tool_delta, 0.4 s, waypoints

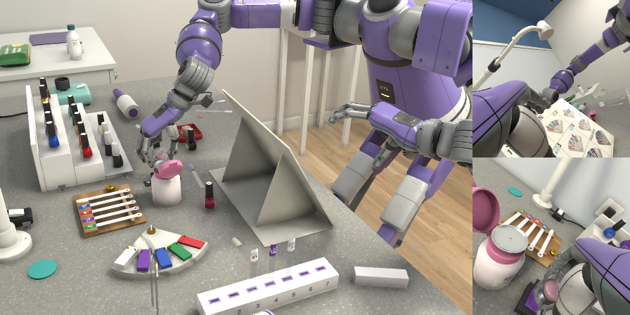R -182 550 985, 1 100 0, -92 1 -40, 35, tips 14 22 124, 24 71 125, 6 72 125, -10 41 59. L 244 404 808, -45 73 51, 60 68 -43, 96, tips 15 12 123, 21 -106 124, 4 -106 125, -13 -107 122. Base. Camera 613, 0 48 88, 100 -1 0

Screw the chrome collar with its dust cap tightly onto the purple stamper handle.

R500500500500499590485t502517496i499491498m500490497r500501498 L500500500 B500500500
